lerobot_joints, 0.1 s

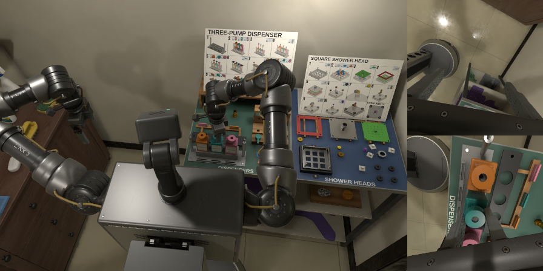R joints 113 3 -127 102 -51 16 -104, 499 -67 999, 0 1 -100, 94 34 0, 35. L joints 149 60 -132 127 -84 28 -113, 380 420 1166, 0 0 -100, 99 16 0, 110. Torso joints 797. Base. Camera -260 -150 2057, 58 11 -81, 11 -99 -6
{"right_j1.pos": 113.0, "right_j2.pos": 3.4, "right_j3.pos": -127.1, "right_j4.pos": 101.5, "right_j5.pos": -50.7, "right_j6.pos": 15.8, "right_j7.pos": -103.5, "right_grip.pos": 32, "left_j1.pos": 149.2, "left_j2.pos": 60.1, "left_j3.pos": -132.3, "left_j4.pos": 127.4, "left_j5.pos": -83.8, "left_j6.pos": 27.7, "left_j7.pos": -112.7, "left_grip.pos": 100, "t1.pos": 797.0, "forward.pos": 0.0, "left.pos": 0.0, "turn_left.pos": 0.0}

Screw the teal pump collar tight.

{"right_j1.pos": 113.0, "right_j2.pos": 3.5, "right_j3.pos": -126.9, "right_j4.pos": 101.5, "right_j5.pos": -51.0, "right_j6.pos": 15.9, "right_j7.pos": -102.1, "right_grip.pos": 28, "left_j1.pos": 149.3, "left_j2.pos": 60.0, "left_j3.pos": -132.2, "left_j4.pos": 127.4, "left_j5.pos": -83.8, "left_j6.pos": 27.7, "left_j7.pos": -112.6, "left_grip.pos": 100, "t1.pos": 797.0, "forward.pos": 0.1, "left.pos": 0.0, "turn_left.pos": 0.0}
